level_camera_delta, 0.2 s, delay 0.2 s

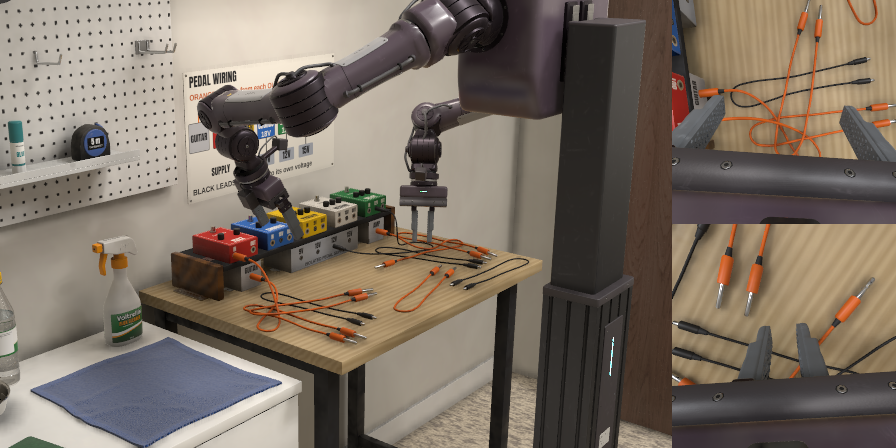R 207 672 2167, -3 95 -31, -100 0 9, 23. L -111 557 1873, 37 88 29, 62 0 -78, 110. Base. Camera 741, 0 28 96, 100 -1 0

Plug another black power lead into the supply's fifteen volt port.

R565500493500418500500 L500500500 B500500500
